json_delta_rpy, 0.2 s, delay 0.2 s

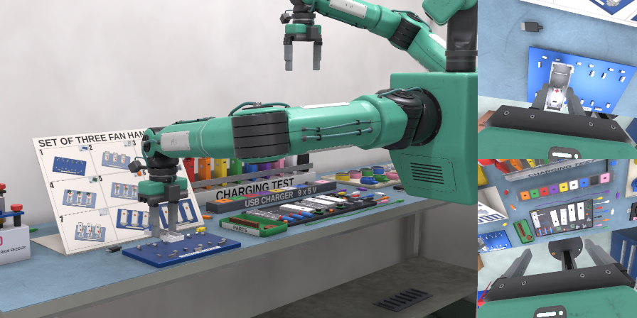R 536 36 1236, 0 0 -100, 0 -100 0, 110. L 451 608 860, 0 0 -100, 1 -100 0, 37. Base. Camera -766 1495 1255, 73 -67 -15, -68 -73 0

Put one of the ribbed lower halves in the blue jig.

{"left": {"position": {"x": -0.8, "y": 4.0, "z": -3.7}, "grip": 0.30}}
